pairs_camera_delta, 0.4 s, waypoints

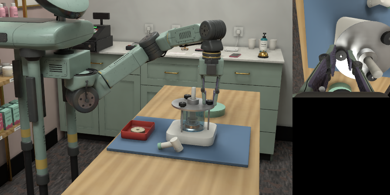R 227 6 1412, 0 96 28, -99 -4 13, 24. Base. Camera 564, 0 -96 -28

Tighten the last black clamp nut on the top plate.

rotation rx=+0.0 ry=+6.5 rz=+1.9 grip=-9
